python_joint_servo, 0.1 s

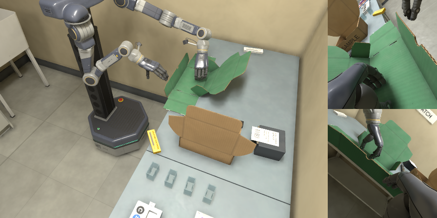R joints 15 2 -35 126 -10 -75 11, 443 -105 927, 28 4 -96, 95 12 28, 96, tips 15 -12 123, 21 106 124, 4 106 125, -13 107 121, -28 103 103. L joints 8 70 -57 37 82 -70 -62, 645 33 899, 5 3 -100, -22 98 2, 37, tips 15 -21 125, 21 -74 126, 4 -73 125, -12 -73 122, -27 -75 109. Torso joints 576. Base. Camera 880 -1022 1783, -26 61 -74, 92 40 0
right.servo_j([0.267, 0.027, -0.608, 2.200, -0.166, -1.312, 0.188])
right.gripper.move(0.096)
right.move_thumb(0.015, -0.012, 0.123)
right.move_index(0.021, 0.106, 0.124)
right.move_middle(0.004, 0.106, 0.125)
right.move_ring(-0.013, 0.107, 0.121)
right.move_little(-0.028, 0.103, 0.103)
left.servo_j([0.145, 1.226, -0.995, 0.638, 1.424, -1.223, -1.076])
left.gripper.move(0.037)
left.move_thumb(0.015, -0.021, 0.125)
left.move_index(0.021, -0.074, 0.126)
left.move_middle(0.004, -0.073, 0.125)
left.move_ring(-0.012, -0.073, 0.122)
left.move_little(-0.027, -0.075, 0.109)
torso.move(0.576)
base.move(0.000, 0.000, 0.000)

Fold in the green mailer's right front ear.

right.servo_j([0.328, 0.126, -0.541, 2.177, -0.004, -1.462, 0.097])
right.move_thumb(0.015, -0.013, 0.123)
right.move_index(0.021, 0.107, 0.124)
right.move_ring(-0.013, 0.107, 0.122)
right.move_little(-0.028, 0.104, 0.103)
left.servo_j([0.130, 1.217, -1.018, 0.603, 1.398, -1.219, -1.083])
left.gripper.move(0.035)
left.move_thumb(0.015, -0.021, 0.124)
left.move_index(0.021, -0.070, 0.126)
left.move_middle(0.004, -0.072, 0.126)
torso.move(0.575)
